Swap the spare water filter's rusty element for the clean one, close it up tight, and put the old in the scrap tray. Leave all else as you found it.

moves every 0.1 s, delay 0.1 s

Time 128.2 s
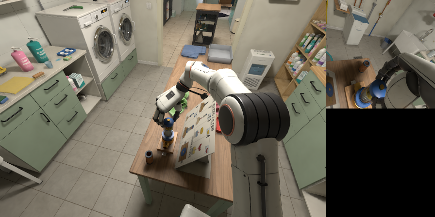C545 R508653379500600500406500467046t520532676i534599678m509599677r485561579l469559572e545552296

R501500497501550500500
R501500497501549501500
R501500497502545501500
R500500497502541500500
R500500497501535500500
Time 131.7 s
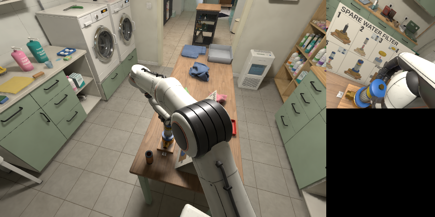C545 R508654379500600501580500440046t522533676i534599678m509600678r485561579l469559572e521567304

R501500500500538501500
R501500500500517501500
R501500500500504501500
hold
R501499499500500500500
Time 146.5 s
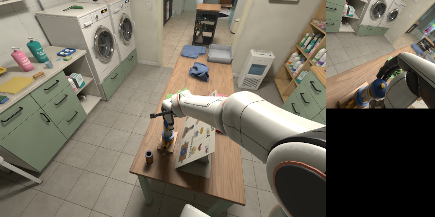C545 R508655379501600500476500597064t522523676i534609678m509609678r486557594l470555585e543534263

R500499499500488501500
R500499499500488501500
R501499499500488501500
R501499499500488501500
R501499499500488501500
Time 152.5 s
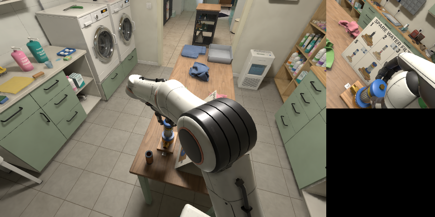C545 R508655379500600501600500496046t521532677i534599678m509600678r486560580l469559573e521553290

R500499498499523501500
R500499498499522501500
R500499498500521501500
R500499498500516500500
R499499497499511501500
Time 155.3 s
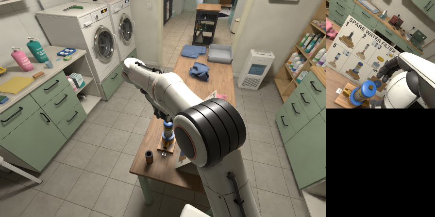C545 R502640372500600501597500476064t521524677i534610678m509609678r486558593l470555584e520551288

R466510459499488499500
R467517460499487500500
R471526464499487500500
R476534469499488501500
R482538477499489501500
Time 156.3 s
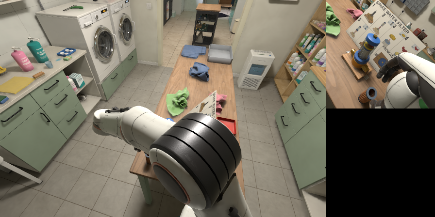C545 R481671348500600500599500516064t521524677i534610678m509609678r486557594l470555584e511549277

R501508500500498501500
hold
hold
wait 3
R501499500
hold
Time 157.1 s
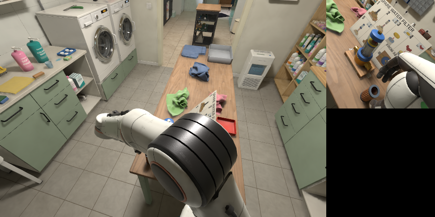C545 R481673348499600500598501518064t521524677i534610678m509609678r486557594l470555584e511549277

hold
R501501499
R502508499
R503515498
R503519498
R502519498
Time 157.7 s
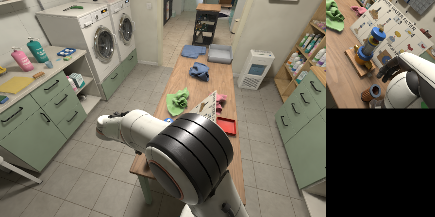C545 R482677348500600500598500518064t521524677i534610678m509609678r486557594l470555584e510551278

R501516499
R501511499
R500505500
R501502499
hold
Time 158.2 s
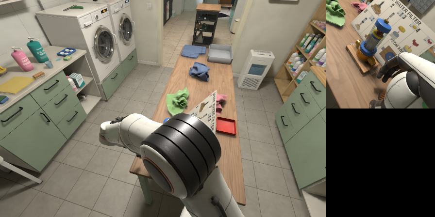C545 R482684348500600500598501518064t521524677i534610678m509609678r486557594l470555584e507553281

hold
R501491500
R501483500
R501479499
R500481499
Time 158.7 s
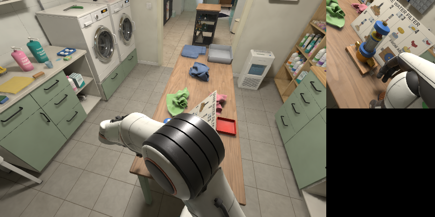C545 R482680348499600500598501518064t521524677i534610678m509609678r486557594l470555584e509551279

R500484499
R500487500
R501492500
hold
hold
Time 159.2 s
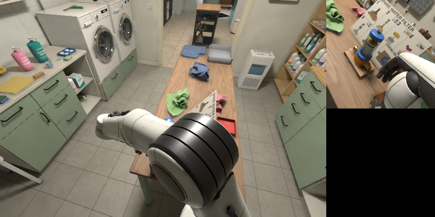C545 R482673348499600500598501518064t521524677i534610678m509609678r486557594l470555584e511549277

R501500499
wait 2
R505499489
R510499478
R512499473
R512499473
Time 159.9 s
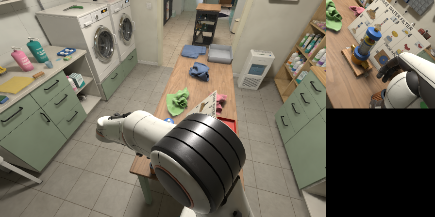C545 R485673342499600500598501518064t521524677i534610678m509609678r486557594l470555584e514546273

R510499478
R508499483
R505500490
hold
hold
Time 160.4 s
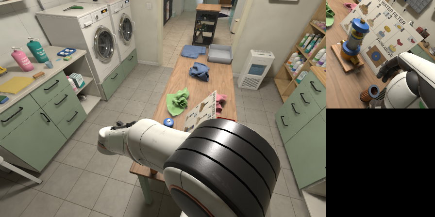C545 R488673333499600500598501518064t521524677i534610678m509609678r486557594l470555584e516543268

hold
R501507500
R501515501
R501519501
R501518500
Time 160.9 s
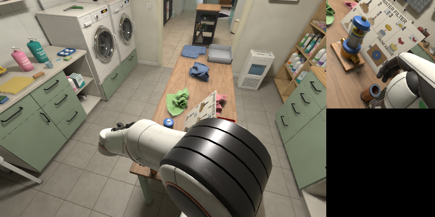C545 R488677333500600500598500518064t521524677i534610678m509609678r486557594l470555584e515544270

R501515499
R501511499
R501505499
hold
hold
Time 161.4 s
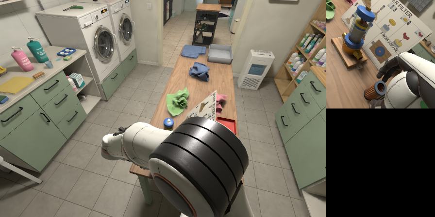C545 R488684333500600500598501518064t521524677i534610678m509609678r486557594l470555584e512547273

hold
Rt501505500i500494500m500494500
hold
Ri500494500m500494500
Rt500504500i500494500m500494500
Rt500504500i500494500m500494500
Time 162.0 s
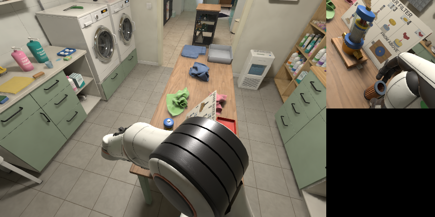C545 R488684333499600500598501518053t521528677i534603678m509602678r486557594l470555584e512547273

Ri500494500m500494500
Rt500504500i500494500m500494500
Rt500504500i500494500m500494500
Rt500504500i500494500m500494500
Rt500505500i500494500m500494500
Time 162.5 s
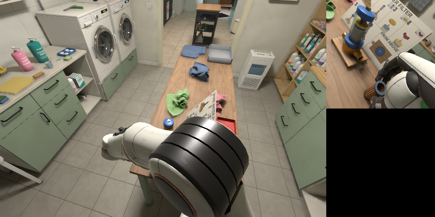C545 R488684333499600500598501518038t522534677i534593678m509593678r486557594l470555584e512547273

Rt500505500i500494500m500494500
Rt499500500i500494500m500499499
Rt500505499i500497499m500497498
Rt501515497i499494498m500493497r500501497l500501498
Rt502521495i498493497m500491497r500500496l501500496
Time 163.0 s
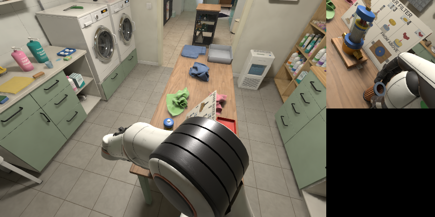C545 R488684333499600500598501518032t521535677i534587679m509589678r486557594l470555584e512547273

Rm500491497r500500496l501501496
R500493500500499500500i498491497m500490496r500500496l501501496
R500483500500496500500r500500496l501501496
R501470499500494500500m499489496r500501496
R502459499500492500500t501520495r500501496l500501497
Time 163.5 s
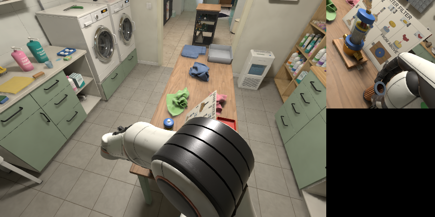C545 R488679333499600500598501522029t522537677i534588678m509589678r486557587l470557578e515543269

R502451500501490500500t501522494i499489497m499488496r500501496l500501497
R503446501500490500500t502525493i498488496m500487495r500501496l500501497
R507447503500490499500t502526493m500486495r500501496l500501497
R511446506500489499500i498488496
R515448508500489499500r499502498l500501498
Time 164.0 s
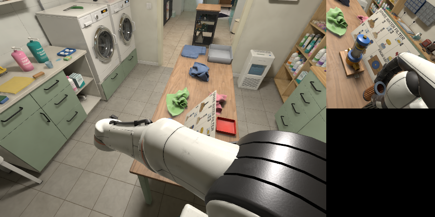C545 R490652335499600500592501540029t522538677i534587678m509589678r486558581l469559573e531534256

R520449511500489500500
R525453514500490500500
R529457517501490499500
R533462520501489499500
R537466522501489499500
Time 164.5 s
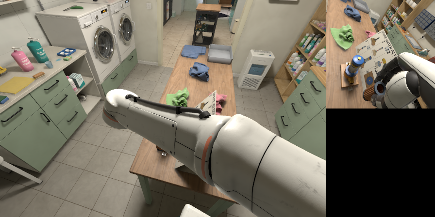C545 R502627342499600500582501558029t522538677i534587678m509589678r486560580l469559572e545531243

R541471524501489499500
R542476525501490499500
R545480526501490499500
R546483527501489499500
R546486527501489500500
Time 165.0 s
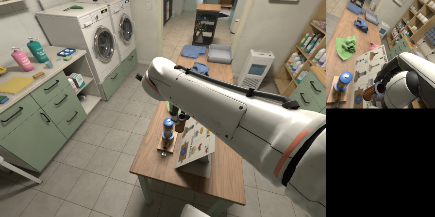C545 R525613356499600499568501574029t522538677i534587678m509589678r486560580l469559572e550531236

R547487527502490500500
R548488527502490499500
R547488527502490499500
R547488528502489499500
R547490528502489499500
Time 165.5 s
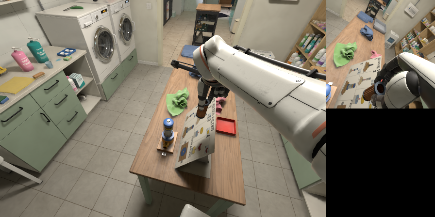C545 R547607369499600498553502585029t522538677i534587678m509589678r486560580l469559572e549531237

R546493528502490500500
R547496528502490500500
R548500528502490500500
R547505528502490500500
R547512528502490499500
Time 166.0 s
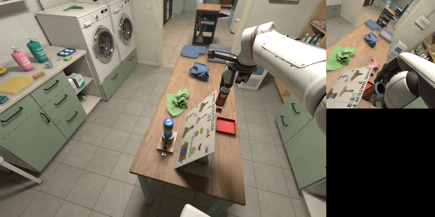C545 R575604386499600499532501595029t522538677i534587678m509589678r486560580l469559572e552532254

R545518527501490499500
R542525525501489500500
R537533523502489500500
R532539519502490500500
R527544516502490500500
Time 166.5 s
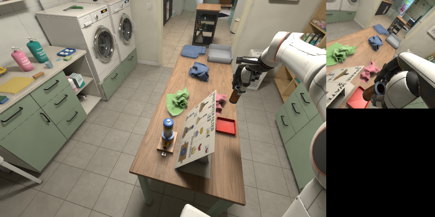C545 R596615399500600499513501599029t522538677i534587678m509589679r486560580l469559572e560537269

R521549512502490501500
R516552509501490501500
R512553507501490500500
R508555505501489500500
R505553503502490500500
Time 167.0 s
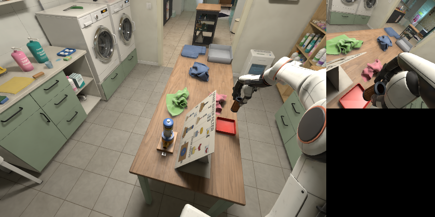C545 R607644405500600499491501600029t522538677i534587678m509589679r486560580l469559572e572549286

R502550501501491501500
R500544500501492501500
R499537500501493500500
R499529499501495500500
R499523498501496500500
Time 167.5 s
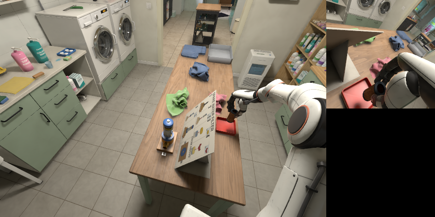C545 R608668406501600500475500597029t522538677i534587678m509589679r486560580l469559572e578557294

R500514498500497500500
hold
Rt502524494i498490497m499487495r500502499
Rt501519495i498492498m499490496
hold
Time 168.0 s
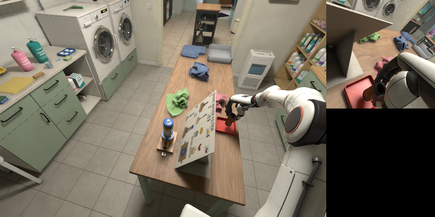C545 R608673406500600500472500596029t522538677i534587678m509589679r486561579l469559572e579559295

hold
hold
R499499499
hold
R499499499
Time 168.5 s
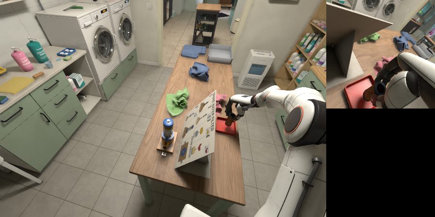C545 R608673406500600500472500596029t522538677i534587678m508589679r486561579l469559572e579559296

hold
hold
R500508498
R500517498
R500521499t501520495m500489496
R500516500501500500500t501519495m500490496
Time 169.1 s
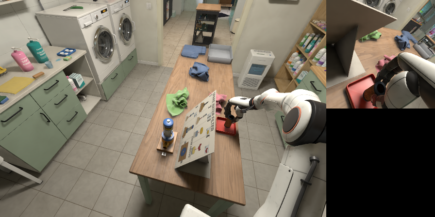C545 R608679406500600499472501596029t522538677i534587678m508589679r486561579l469559572e580561297

R500513499
R500509499
R500504499t500519495
hold
Rt501521495i498490497m500489496
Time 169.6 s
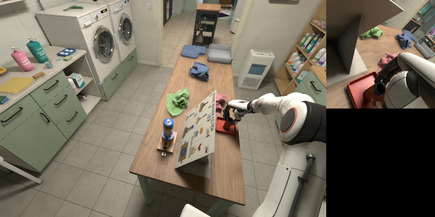C545 R608684406500600500472500596029t522538677i534587678m509589678r486561579l469559572e581563299

Rt501524494i498489497m500487495
Rt501519495i499491497m500490496
Rt500506499i500497499m500497499
Rt500499500i500501500m499501500
Rt500499500i499502500m499502500
Rt500498500i499502500m500502500
Rt500498500i500503500m500502500
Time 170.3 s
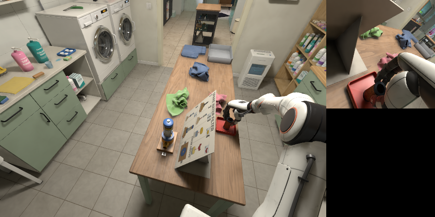C545 R608684406500600500472500596032t522536677i534589678m508590679r486561579l469559572e581563299

Rt500495500i500507500m500507500r500499502l500499502
Rt500491500i500514500m500513500
Rt500487500i500517500m500516500r500497508l500499506
Ri500514500m501513500r500498505l501497509
Rt499495500m500507499r500498509
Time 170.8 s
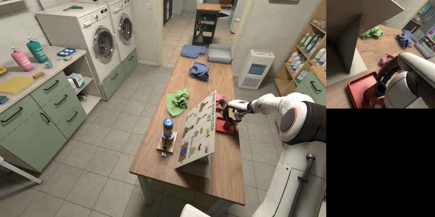C545 R608684406500600500472500596055t522527677i534603678m508603679r486560582l468558575e581563299

Rt499500500r500499507l501500504
Rr500499506l501500503
hold
R500497499r500500502
R500489499r500500501l500499501
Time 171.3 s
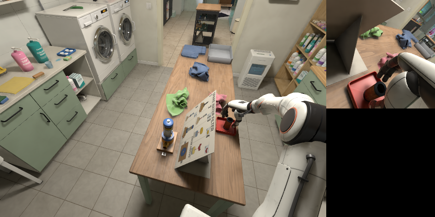C545 R608684406500600500472500596066t521522677i534610678m509610678r486557593l470556584e581563299

R500478499
R501466498
R501457497
R503453492
R506451487
